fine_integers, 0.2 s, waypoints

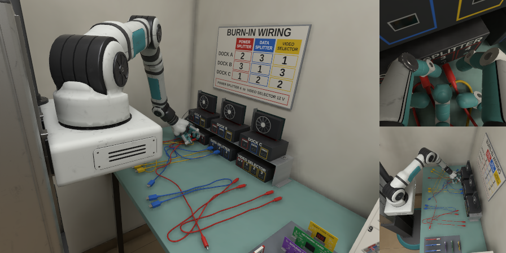R 616 381 816, 67 -22 -71, -74 -32 -59, 28, tips 0 -17 139, 35 -4 140, 16 22 108, 12 -17 93, -25 -8 108. Base. Camera -40 -470 1305, 55 75 -36, 82 -58 6
61608,38115,81642,-21255,16552,-10433,2752,0,-1705,13919,3545,-372,13972,1582,2215,10835,1220,-1712,9310,-2550,-816,10807,0,0,0

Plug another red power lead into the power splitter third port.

61966,38232,81834,-21259,16577,-10408,4308,0,-4305,14719,3736,-427,13980,1571,2209,10821,1217,-1710,9305,-2576,-881,10875,13,3,-3
